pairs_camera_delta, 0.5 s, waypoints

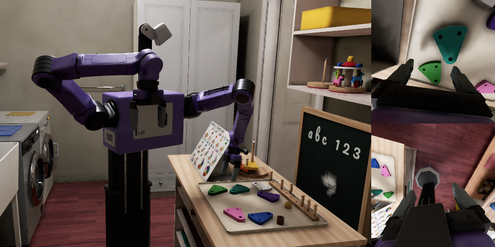R -128 6 1150, -3 98 21, -81 10 -58, 94. L 227 273 1767, -19 97 14, 40 20 -90, 94. Base. Camera 1505, 3 -98 -21

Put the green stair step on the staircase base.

R: position x=+0 y=+0 z=+0 | L: position x=-53 y=+24 z=-11 rotation rx=-0.1 ry=-13.6 rz=-1.8 | base forward=+0 left=+0 turn_left=+0.0
